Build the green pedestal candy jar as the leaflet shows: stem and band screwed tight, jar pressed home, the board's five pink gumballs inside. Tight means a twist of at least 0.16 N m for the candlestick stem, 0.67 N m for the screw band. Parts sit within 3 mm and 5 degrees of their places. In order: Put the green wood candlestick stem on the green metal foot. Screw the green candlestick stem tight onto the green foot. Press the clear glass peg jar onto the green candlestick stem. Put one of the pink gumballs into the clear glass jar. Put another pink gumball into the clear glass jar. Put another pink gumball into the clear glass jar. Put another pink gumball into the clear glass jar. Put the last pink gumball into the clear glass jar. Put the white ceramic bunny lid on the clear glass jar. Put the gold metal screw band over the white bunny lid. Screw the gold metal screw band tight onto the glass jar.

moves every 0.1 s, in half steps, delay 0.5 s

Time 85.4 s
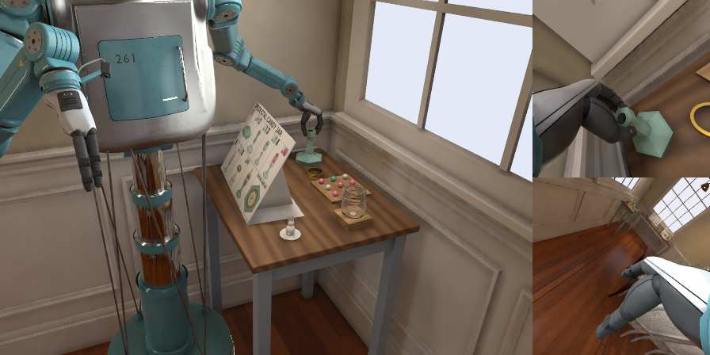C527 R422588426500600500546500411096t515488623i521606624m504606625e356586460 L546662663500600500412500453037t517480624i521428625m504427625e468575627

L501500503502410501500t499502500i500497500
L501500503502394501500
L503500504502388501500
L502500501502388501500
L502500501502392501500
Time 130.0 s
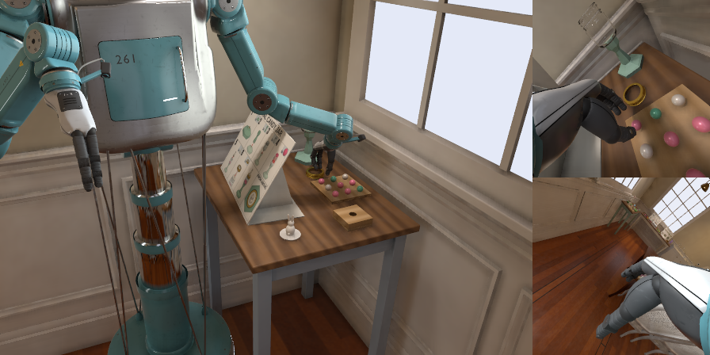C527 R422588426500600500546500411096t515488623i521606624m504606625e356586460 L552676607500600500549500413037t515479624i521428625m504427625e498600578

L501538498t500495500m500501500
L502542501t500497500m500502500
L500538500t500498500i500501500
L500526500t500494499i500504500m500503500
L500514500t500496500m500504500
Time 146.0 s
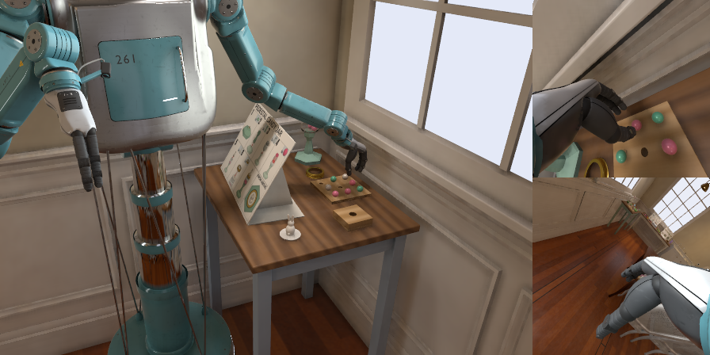C527 R422588426500600500546500411096t515488623i521606624m504606625e356586460 L580676604500600500423500436037t515479624i521427625m504427625e495596595

L500538500t500496500m500501500
L500544500t500498500m500502500
L500536500t500498500m500501500
L500524500t500494499i500504500m500503500
L500514500t500496500m500504500
Li500504500m500504500
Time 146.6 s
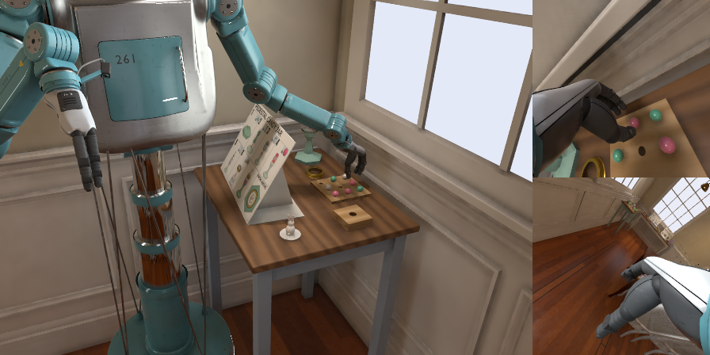C527 R422588426500600500546500411096t515488623i521606624m504606625e356586460 L579679604500600500423500436035t515478624i521428625m504428625e496596594

L500502500t500498500i500504500m500505500
Lt500497500i500504500m500504500
Li500504500m500505500
Lt500497500i500504500
Lt500499500i500501500m499500500
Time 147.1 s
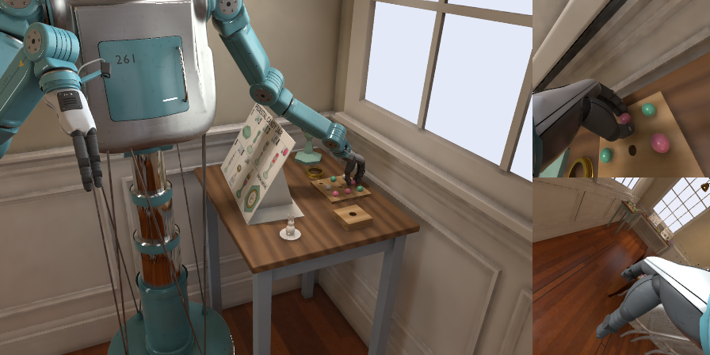C527 R422588426500600500546500411096t515488623i521606624m504606625e356586460 L580687604500600500423500436026t515473624i521432625m504431625e501596589

Lt500495499i499503499m500501499
Lt500490497i499506498m500502499
hold
L500498500t500492498m500503499
L500480500t501494499
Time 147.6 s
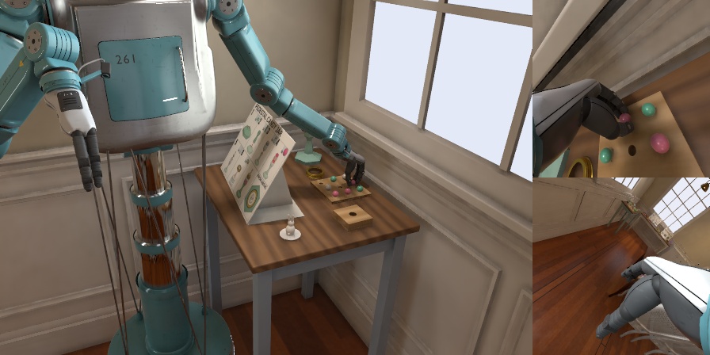C527 R422588426500600500546500411096t515488623i521606624m504606625e356586460 L580687604500600500423500436018t516470624i521437626m504437625e501596588

L499458502500498500500
L495432509500488500500t501493498m500503499
L489414517500480500500
L483408529500476500500t501490497i500507498m500504499
L477410542500476500500t501489497e466490541
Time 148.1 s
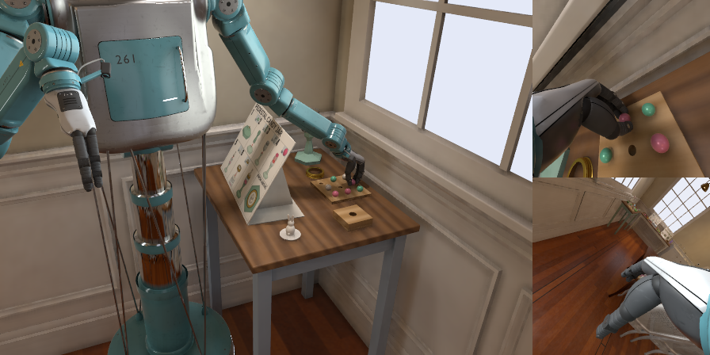C527 R422588426500600500546500411096t515488623i521606624m504606625e356586460 L580686604500600500423500436016t515468624i521438625m504437625e501596588

L469416552499476502500i500508498e468488542
L466422559499474502500e470488537
L462428566502474501500t501489497e472488533
L460434570502474501500
L459440573499476502500
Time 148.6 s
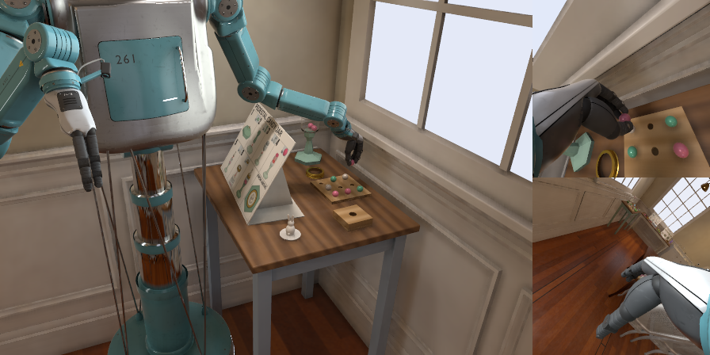C527 R422588426500600500546500411096t515488623i521606624m504606625e356586460 L577666609501600500433500426015t515468624i521438625m504438625e491597597

L457444577499476502500
L455450580500474500500t501491498i499506498
L454454582502474501500t501489497i499507498
L451460583502476501500t501491497i500506498e478480529
L451464583500476500500t501492498i500505498m501503499e478478529
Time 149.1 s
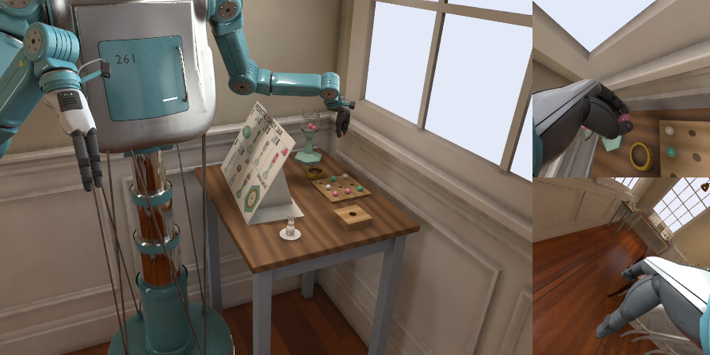C527 R422588426500600500546500411096t515488623i521606624m504606625e356586460 L568648624501600500450500413015t515468624i521439625m504438625e482593607

L452472586500476500500
L454484582500476500500
L464506562502480501500
L476526539502488501500
L488534519502494501500
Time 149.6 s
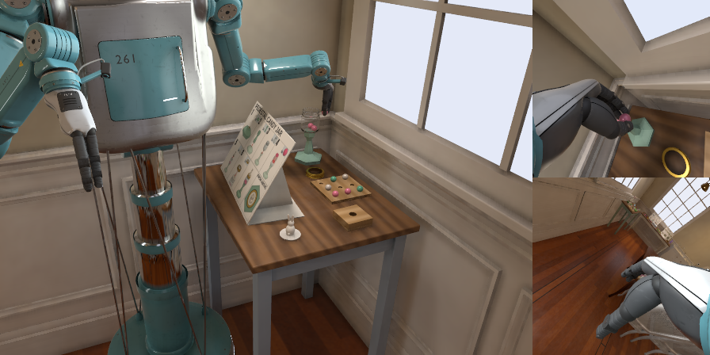C527 R422588426500600500546500411096t515488623i521606624m504606625e356586460 L556634645500600500471500404015t515468624i521438625m504438625e475589614

L497530505
L501518498
hold
hold
hold
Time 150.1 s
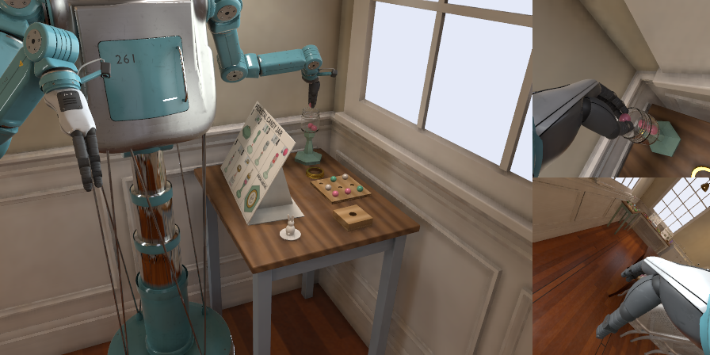C527 R422588426500600500546500411096t515488623i521606624m504606625e356586460 L545634664500600500490500401016t516469624i521438625m504438625e472586618

Lt500496499i500502500m500501500
Lt499500500i500501500m500501500
Lt500501500i500499500m500499500
Lt500502500i500499500m500498500
Lt500502500i500497500m500497500
Lt500502500i500497500m500497500
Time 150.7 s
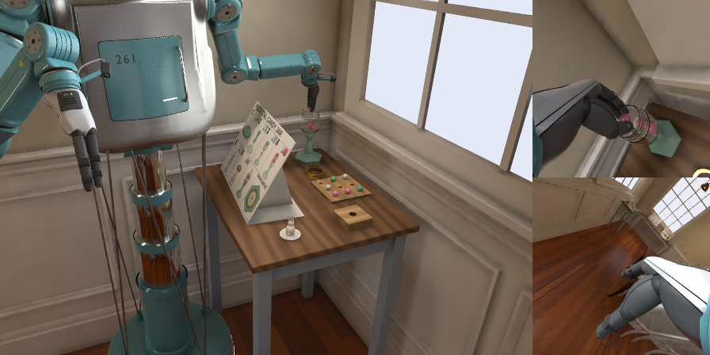C527 R422588426500600500546500411096t515488623i521606624m504606625e356586460 L545637664500600500490500400016t516469624i521438625m504438625e472587617

Lt500503500i500497500m500497500
Li500497500m500497500
Lt500502500
hold
hold
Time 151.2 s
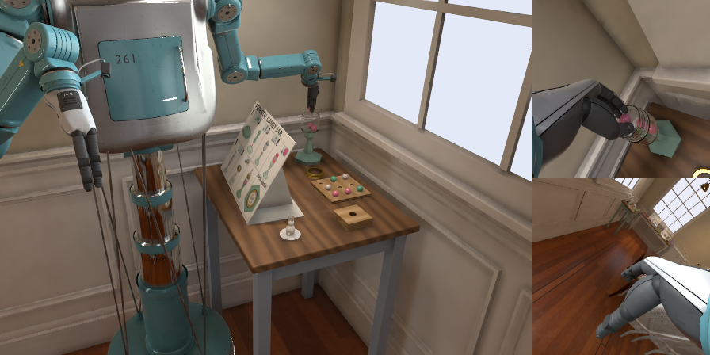C527 R422588426500600500546500411096t515488623i521606624m504606625e356586460 L545637664500600500490500400021t515471624i521436625m504435625e472587617

hold
L500490500t500506500i500495500m500495500
L500472500
L506466483m500496500
L518474451498502499500
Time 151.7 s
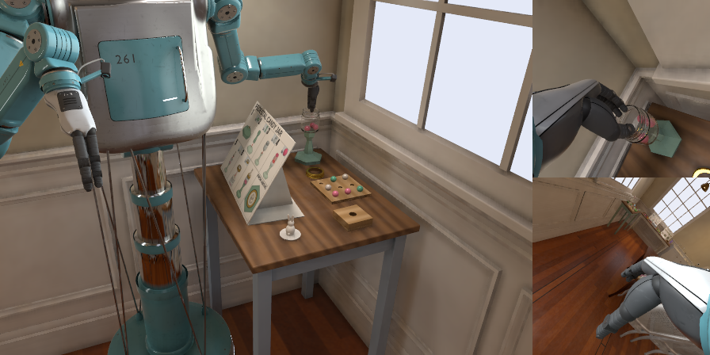C527 R422588426500600500546500411096t515488623i521606624m504606625e356586460 L545637664500600500490500400026t515474624i521433625m504432625e472587617

L529490425498504499500e512512486
L533506412499506502500e519516480
L536518406499506502500e523522471
L537524404500504500500e526524466
L535528404500504500500
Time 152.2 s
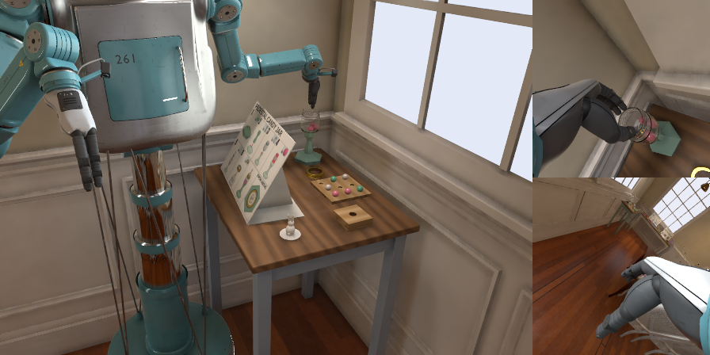C527 R422588426500600500546500411096t515488623i521606624m504606625e356586460 L546632661500600500490500400037t515479624i521428625m504427626e472586617

L534530405500506500500
L535536408500506500500
L534540410500506500500
L533544412498506499500
L533548413498506499500e532514458
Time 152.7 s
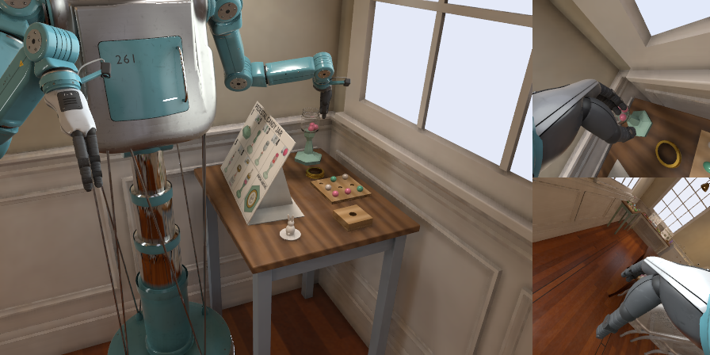C527 R422588426500600500546500411096t515488623i521606624m504606625e356586460 L554634640500600500486500401037t515479624i521428625m504427626e477591611

L531554417500506500500
L529560421
L527566424498504499500
L526572430498506499500
L520576443500506500500
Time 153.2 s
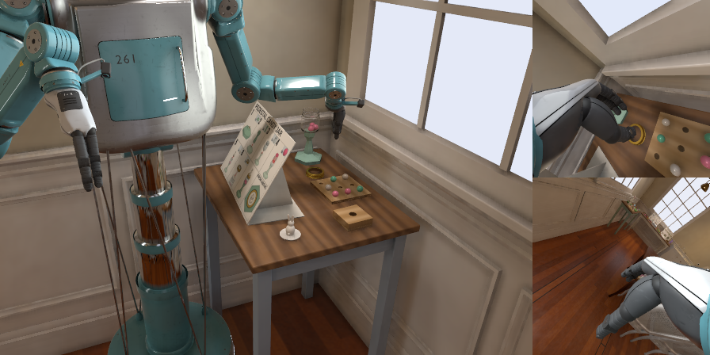C527 R422588426500600500546500411096t515488623i521606624m504606625e356586460 L564646613500600500480500402037t515479624i521428625m504427626e485597599

L513574462500506500500
L507562477
L504544488498502499500
L502526496
hold
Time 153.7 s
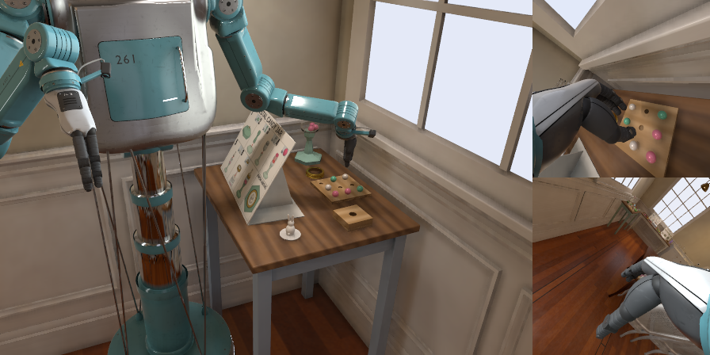C527 R422588426500600500546500411096t515488623i521606624m504606625e356586460 L572663593500600500476500403037t515479624i521428625m504427626e494600585

hold
hold
hold
hold
L500512500
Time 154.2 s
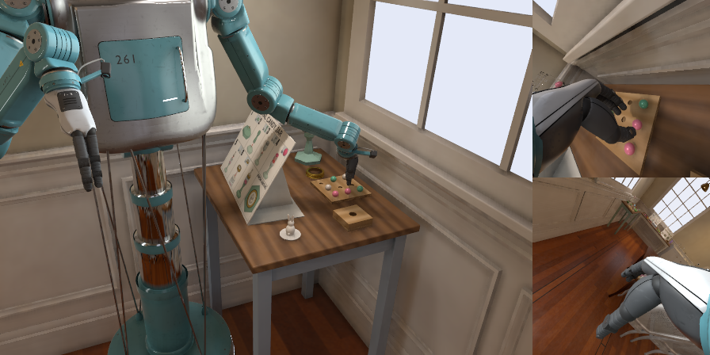C527 R422588426500600500546500411096t515488623i521606624m504606625e356586460 L573676588500600500474500404037t515479624i521428625m504427626e500599578

L500526500t500498500i500502500m500502500
L500538500t500496500
L500544500t500498500m500503500
L500538500t500497500i500502500
L500524500t500493499i499504499m500503499
L500514500t500496500i500504500m500505500
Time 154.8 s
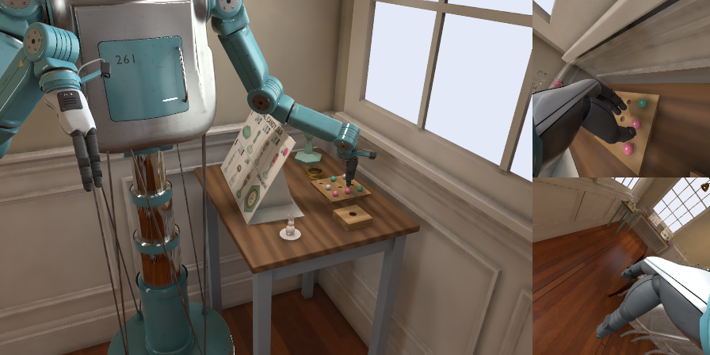C527 R422588426500600500546500411096t515488623i521606624m504606625e356586460 L573677588500600500474500404037t515479624i521428625m504427626e500599577

L500506500t500497500i500504500m500505500
Lt500498501m500504501
Lt500497500i500504500m500505500
Lt500496500i500504500
Lt500499499i500501500m500502499
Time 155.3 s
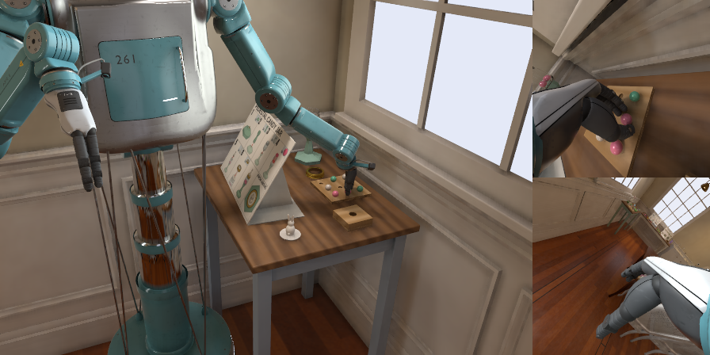C527 R422588426500600500546500411096t515488623i521606624m504606625e356586460 L573686588500600500474500404030t515475624i521431625m504430625e506597573

Lt500494498i500502499m500502499
Lt501489497i499505498m500503498
Lt501487497i499507498m500504498
Lt501489497
L502496501t500490497m500505498
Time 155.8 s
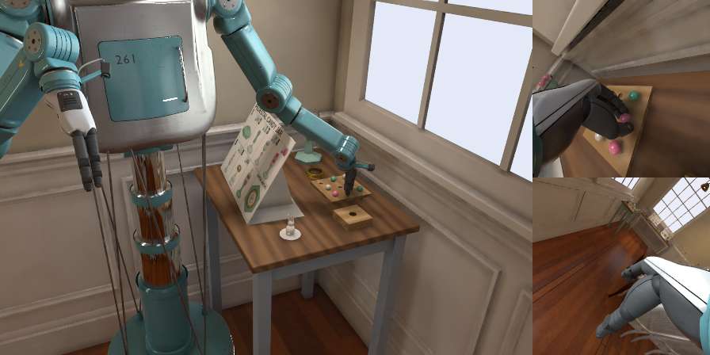C527 R422588426500600500546500411096t515488623i521606624m504606625e356586460 L573687588500600500474500404019t515470624i521437625m504437626e507597572

L502478501i500507498
L499454502t500492498i500506498m500504499
L494426512500498500500t500494499i500504499
L488406528500496500500t500493498i500505499
L483404543500494500500t500491498e457504559
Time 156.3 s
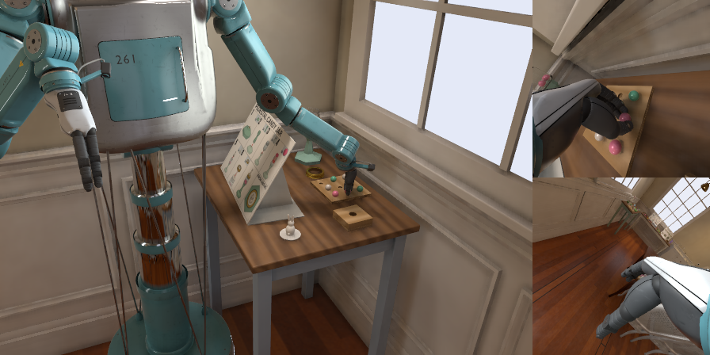C527 R422588426500600500546500411096t515488623i521606624m504606625e356586460 L573687588500600500474500404015t516468624i521437625m504438625e507597572

L477408558502494501500t500489497i500506498
L474416570501494503500
L472424578499494502500t501488497i499507498m500505499
L471430584500494500500
L468436589500494500500
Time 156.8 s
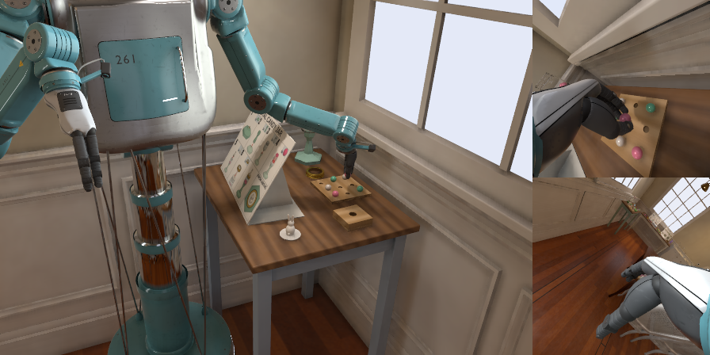C527 R422588426500600500546500411096t515488623i521606624m504606625e356586460 L572672591501600500475500403016t515468624i521437625m504438625e497600580

L465444592e467478557
L464448594501494503500t500490497i500507498m501505498e469476556
L465452596502494501500t500491497i500506498e471476548
L466456597500494500500t500492497m501504498e471476544
L464462598500494500500t500492498i500505499e470474541
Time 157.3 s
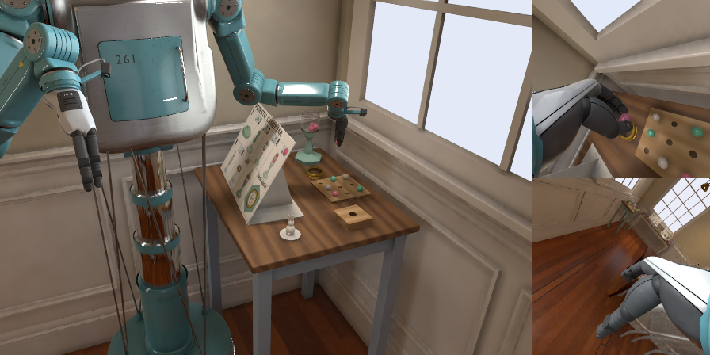C527 R422588426500600500546500411096t515488623i521606624m504606625e356586460 L564648612501600500481500402015t515468624i521438625m504438626e487598596

L463466600502494501500t500490497e471472539
L462474602502494501500t500488497i500506498m500505498
L464484598
L469504579500496500500i499507498
L479522554
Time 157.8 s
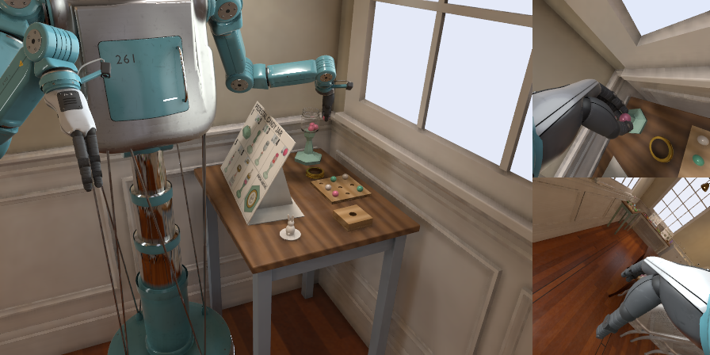C527 R422588426500600500546500411096t515488623i521606624m504606625e356586460 L555635638500600499486500401015t515468624i521438625m504438625e479592610

L490532529
L497532510
L500520500t501490497i500506498
Lt501491497i500505498
Lm500504499
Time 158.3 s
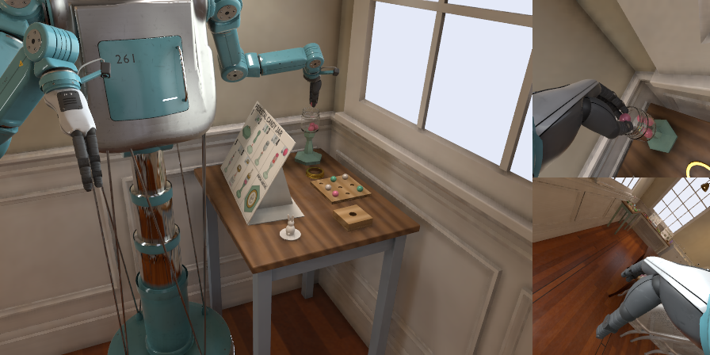C527 R422588426500600500546500411096t515488623i521606624m504606625e356586460 L546632662500600499490499401015t515468624i521438625m504438625e473586618

Lt500491498
Lt500492498i500504499m500503499
Lt500498500i500501500m500501500
Lt500501500i500499500m500499500
Lt500501500i500499500
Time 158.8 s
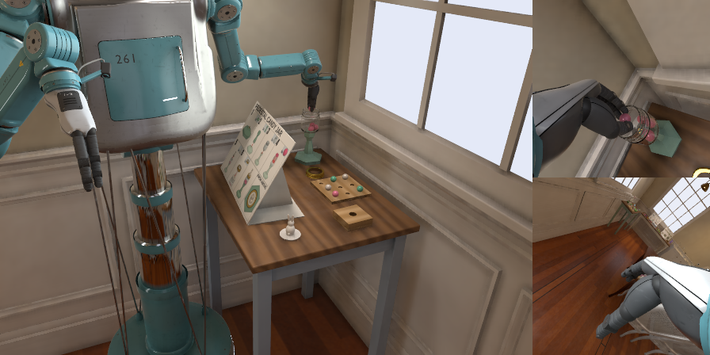C527 R422588426500600500546500411096t515488623i521606624m504606625e356586460 L545637664500600500490500401015t515468624i521438625m504438625e473586617

Lt500502500i500498500m500498500
Lt500502500i500498500m500497500
Lt500504500i500496500m500496500
Lm500496500
Li500498500m500497499
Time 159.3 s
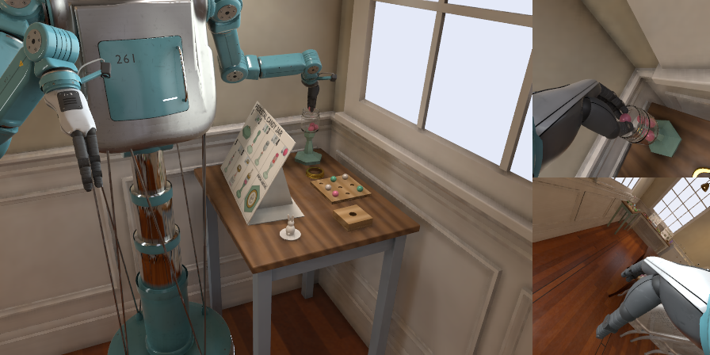C527 R422588426500600500546500411096t515488623i521606624m504606625e356586460 L545637664500600500490500401018t515470625i521437625m504437626e472586617

Li500499500
hold
hold
L500496500t500503500i500497500m500498500
L501482498500498500500t500505500i500495500m500495500
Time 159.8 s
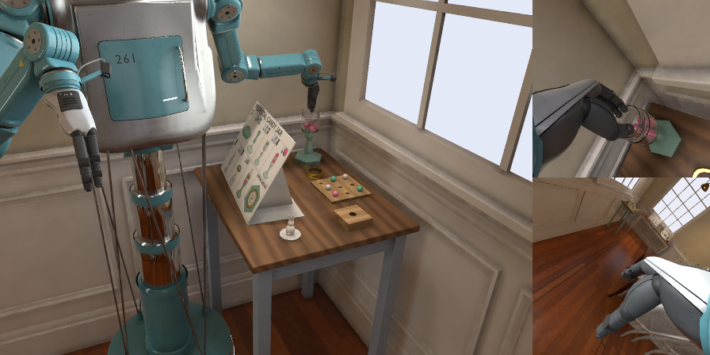C527 R422588426500600500546500411096t515488623i521606624m504606625e356586460 L545637664500600500490500401026t515474625i521433625m504433626e472586617

L502468492
L506470465500496500500
L513482435500494500500e505512489
L517498412500494500500
L520510403500494500500
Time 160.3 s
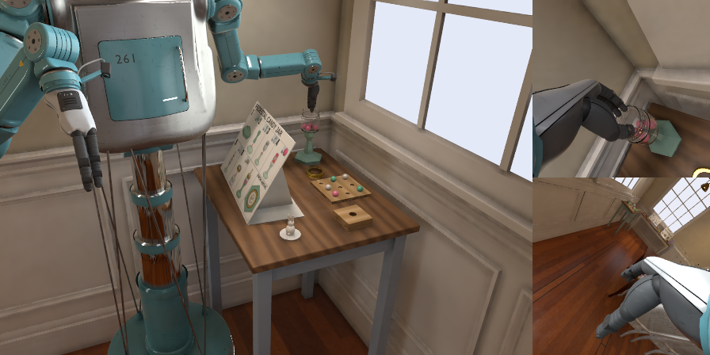C527 R422588426500600500546500411096t515488623i521606624m504606625e356586460 L545636664500600500490500400029t515475624i521431625m504431625e472586617

L522520399500492500500
L522526399499492502500
L523530402499492502500
L522536403500492500500e531522453
L520540403498492499500e529520452
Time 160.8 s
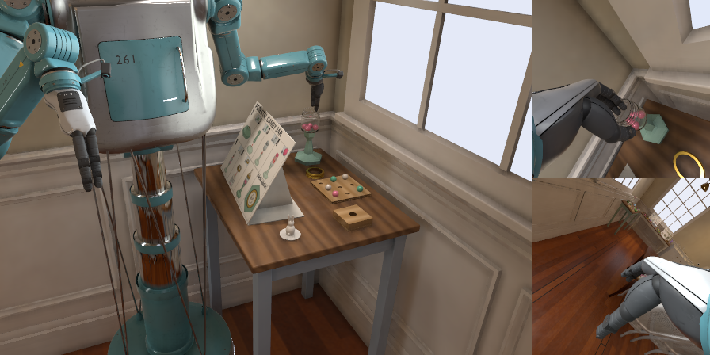C527 R422588426500600500546500411096t515488623i521606624m504606625e356586460 L548631652500600500494500400037t515479624i521427625m504427625e473589615

L519542404498492499500
L520546407500492500500
L519550409499492502500
L519556413499492502500
L517562417500492500500
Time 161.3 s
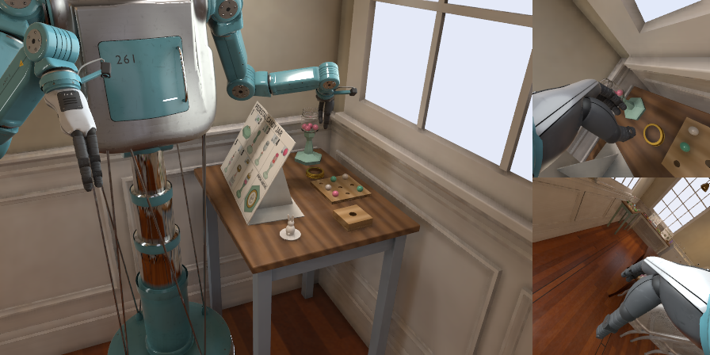C527 R422588426500600500546500411096t515488623i521606624m504606625e356586460 L554640622500600501502501400037t515479624i521427625m504427625e480596603

L516570425498494499500
L514576433498494499500
L510576449500494500500
L508570466501494498500
L505554482
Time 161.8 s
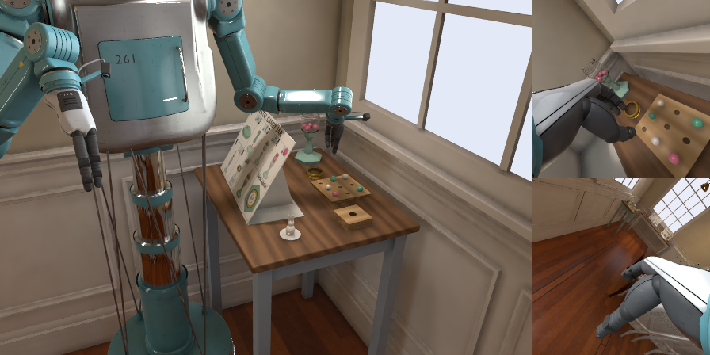C527 R422588426500600500546500411096t515488623i521606624m504606625e356586460 L558651600500600500509500400037t515479624i521427625m504427625e488601586

L501536494498498499500
L498518499
hold
hold
hold
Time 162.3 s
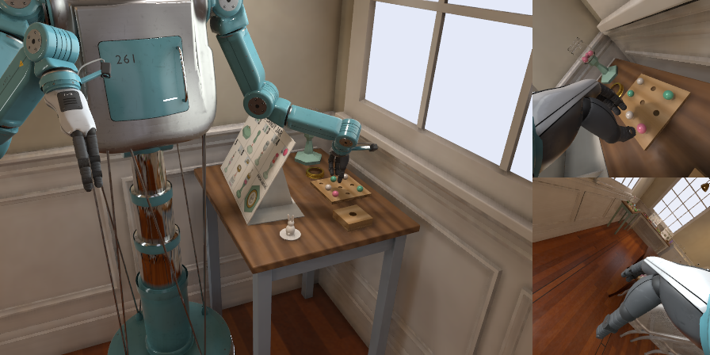C527 R422588426500600500546500411096t515488623i521606624m504606625e356586460 L562671585500600501515501401037t515479624i521427625m504427625e497601572

hold
L500512500m500501500
L501526498t501498500i500502500m500502500
L501538498t501495499i500501500m500501500
L500542500t501491499i500503500m500501500
L500536500t500499500i500499500
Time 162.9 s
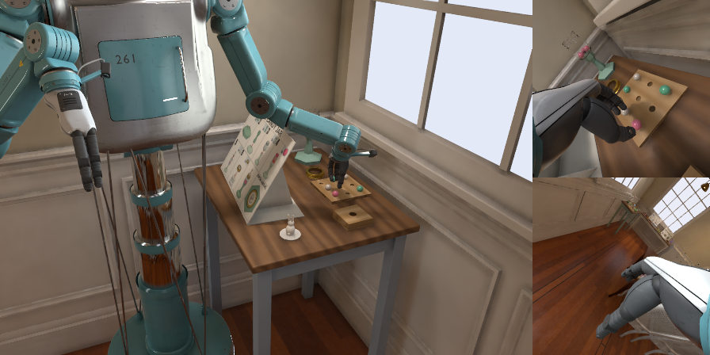C527 R422588426500600500546500411096t515488623i521606624m504606625e356586460 L562676584500600500516500401037t515479624i521427625m504427625e499601570

L502524501t500498500i500502500m500502500
L500514500t500501500
L500506500t500497500i500507500m500506500
Li500504500m500504500
Li500504500m500504500
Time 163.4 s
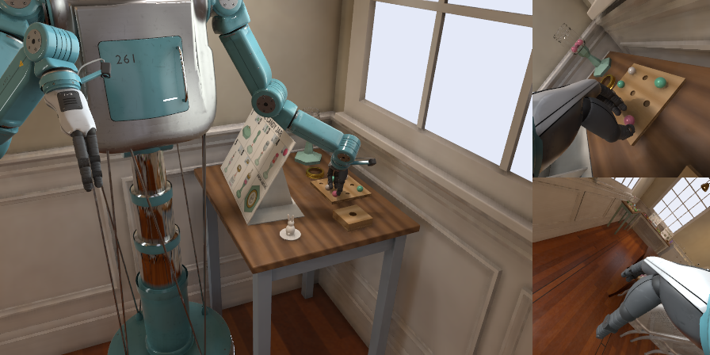C527 R422588426500600500546500411096t515488623i521606624m504606625e356586460 L562684584500600500516500401030t516473624i521429625m504428625e503599568

Lt500497500i500504500m500504500
Lm500504500
Lt500497500i500504500
Li500501500m501500500
Lt500493498i500503498m500501499
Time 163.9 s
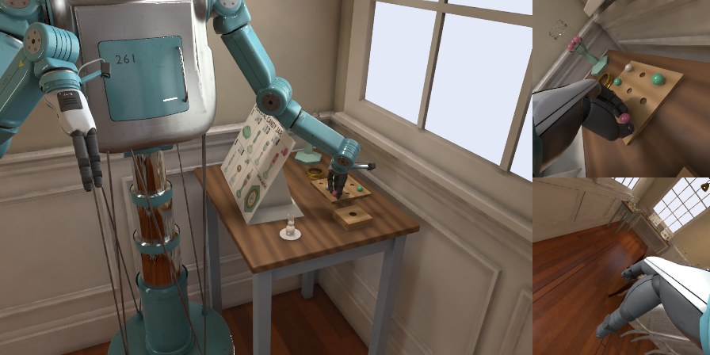C527 R422588426500600500546500411096t515488623i521606624m504606625e356586460 L562687584500600500516500401023t516472624i521434625m504434625e506597566

Lt501489497i499506498m500502499
L500498500t500494498i499503499m500502499
L500480500t500494498i499505499m500503499
L499458502i500505499
L499432511500502500500
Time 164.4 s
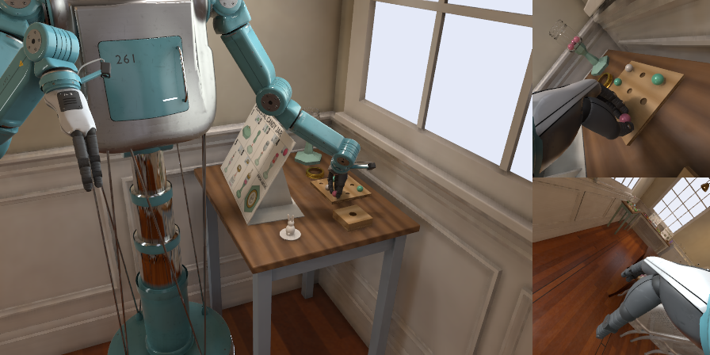C527 R422588426500600500546500411096t515488623i521606624m504606625e356586460 L562687584500600500516500401018t516470624i521437625m504436625e506597566

L495416522500506500500t501492498i500505498m500503499e450518546
L490410538500508500500t501491498i500506498m500504499
L487412552502508501500t501489497i500507498
L487420565502506501500
L485426573499506502500
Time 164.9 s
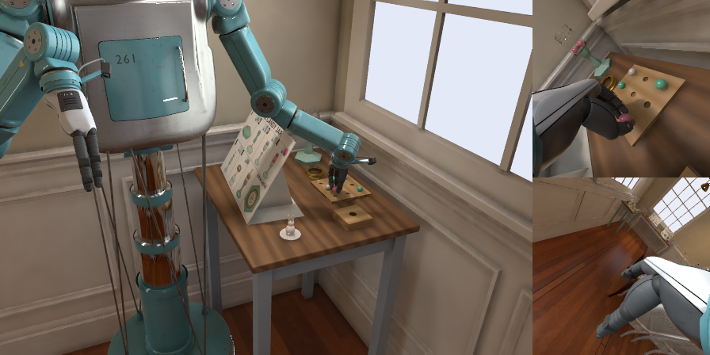C527 R422588426500600500546500411096t515488623i521606624m504606625e356586460 L562681584500600500516500401016t515468623i521438625m504437625e502599568

L484432580499508502500m501505498
L483438583500508500500
L483444588502508501500t501491498i499505499m501504499e474482565
L482448589502506501500t500493498i499504499m500503499e475478563
L482452589500506500500e473476558
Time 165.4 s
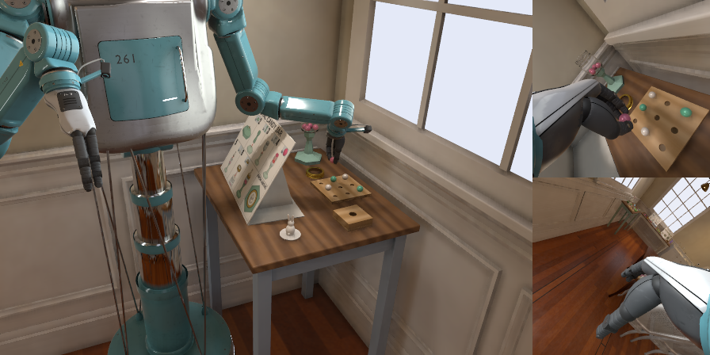C527 R422588426500600500546500411096t515488623i521606624m504606625e356586460 L559660595501600500510500401015t516468624i522439625m504437625e490602582

L481456591500508500500
L479460595500508500500
L480464597500508500500
L480468597502506501500
L480472597502506501500
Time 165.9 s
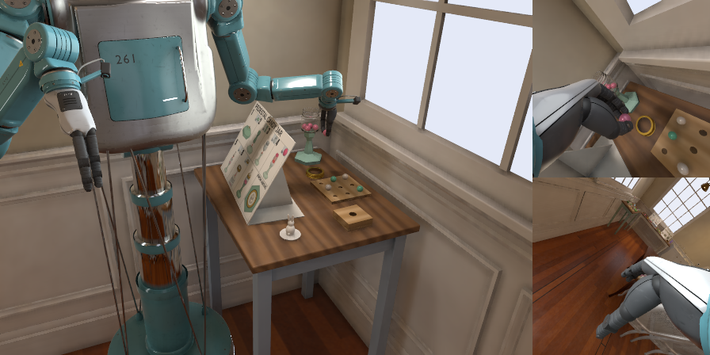C527 R422588426500600500546500411096t515488623i521606624m504606625e356586460 L554642620500600500503500400015t516468624i521439625m504437625e482598598

L480480597500508500500e478468543
L480490593501508498500e481470537
L484508571
L489526544500502500500t501491497i500506498m500504498
L495532520502502501500t501490497
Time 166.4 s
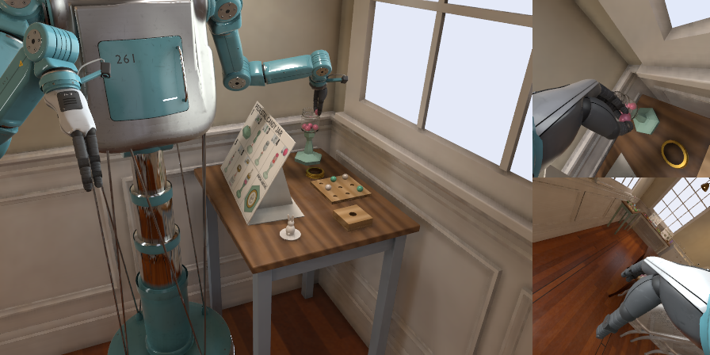C527 R422588426500600500546500411096t515488623i521606624m504606625e356586460 L549632645500600500496500400015t515468624i521439625m504437625e476591611

L499528506t501493499i500504499m500503499
L500518500
Lt501493498
Lt500492498i499505499m501504499
hold
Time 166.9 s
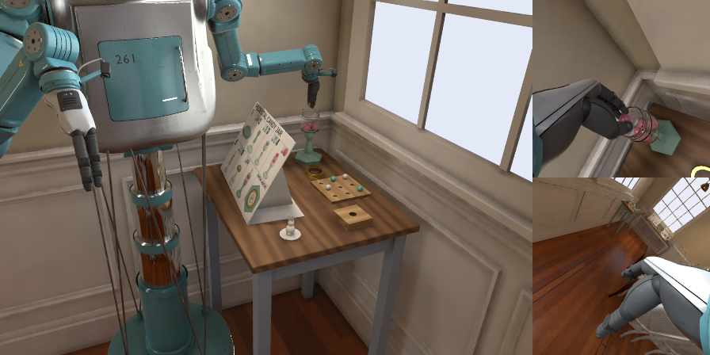C527 R422588426500600500546500411096t515488623i521606624m504606625e356586460 L545634664500600500491499400015t515468624i521439625m504438625e472585618

Lt500494499i500504499m500503499
L500500500498500499500t500498499i500501499m500501499
Lt501500500i500499500m499499500
Lt500501500i500498500m500498500
Lt500502500i500498500m500498500
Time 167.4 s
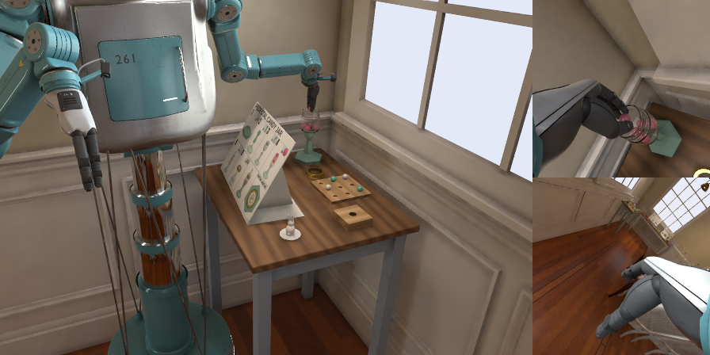C527 R422588426500600500546500411096t515488623i521606624m504606625e356586460 L545637664500600500491500400015t516468624i521438625m504438625e472586618

Lt500502500i500497500m500497500
Lt500504500i500496500m500496500
Li500496500
hold
hold
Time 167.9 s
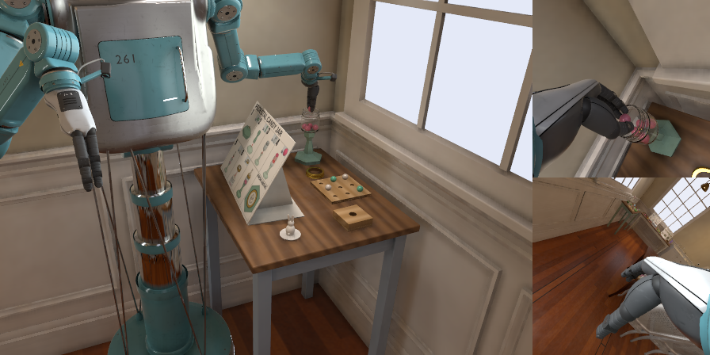C527 R422588426500600500546500411096t515488623i521606624m504606625e356586460 L545637664500600500491500400018t516470624i521437625m503436625e472586618

Lt499501500
hold
L500496500t500503500i500498500m501498500
L502482496t500508500i500492500m501492500
L505468489500502500500t500509500i500491500m500491500
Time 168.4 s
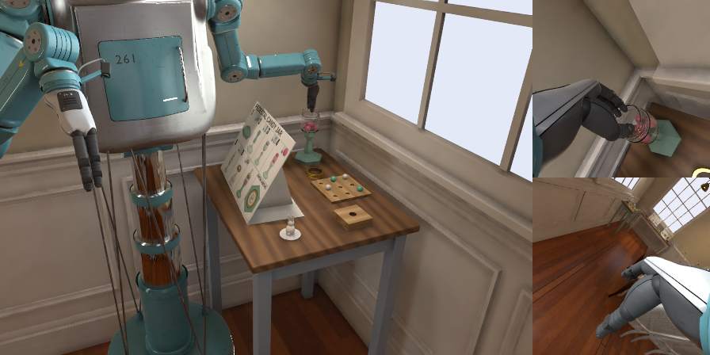C527 R422588426500600500546500411096t515488623i521606624m504606625e356586460 L545637664500600500491500400027t516474624i521432625m503432625e472586618

L521466468500508500500m500493500
L537472440500516500500t500504500
L550478418500520500500
L556480407500520500500e529506492
L556482403500522500500e534504490
